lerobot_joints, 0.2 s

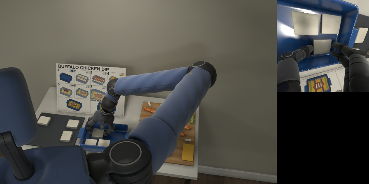R joints 80 51 -109 107 -47 -10 75, 705 -216 43, 13 30 -95, 38 86 33, 60, tips 0 -42 177, 15 40 178, -15 41 178. Torso joints 880. Camera -334 -163 1332, 69 -19 -70, -28 -96 -2
{"j1.pos": 80.1, "j2.pos": 50.7, "j3.pos": -108.7, "j4.pos": 107.5, "j5.pos": -47.5, "j6.pos": -9.8, "j7.pos": 75.0, "grip.pos": 39, "thumb_x.pos": 0.0, "thumb_y.pos": -42.2, "thumb_z.pos": 176.7, "index_x.pos": 15.2, "index_y.pos": 40.2, "index_z.pos": 178.2, "middle_x.pos": -15.2, "middle_y.pos": 40.7, "middle_z.pos": 178.3, "t1.pos": 879.6}

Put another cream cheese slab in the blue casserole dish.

{"j1.pos": 79.7, "j2.pos": 49.9, "j3.pos": -108.2, "j4.pos": 107.0, "j5.pos": -47.0, "j6.pos": -9.8, "j7.pos": 75.2, "grip.pos": 38, "thumb_x.pos": 0.0, "thumb_y.pos": -40.0, "thumb_z.pos": 176.2, "index_x.pos": 15.2, "index_y.pos": 38.2, "index_z.pos": 178.1, "middle_x.pos": -15.2, "middle_y.pos": 38.6, "middle_z.pos": 178.2, "t1.pos": 879.6}
